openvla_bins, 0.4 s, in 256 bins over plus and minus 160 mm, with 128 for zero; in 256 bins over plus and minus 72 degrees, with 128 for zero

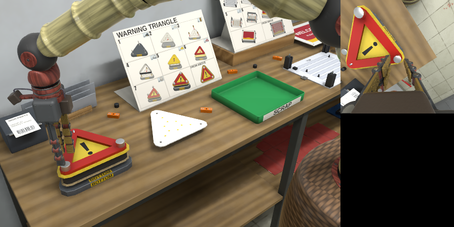R -278 100 901, 2 84 55, 1 55 -84, 38. Base. Camera 709, -1 -83 -55

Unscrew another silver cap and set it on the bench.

128 139 134 128 128 128 73 128 128 128
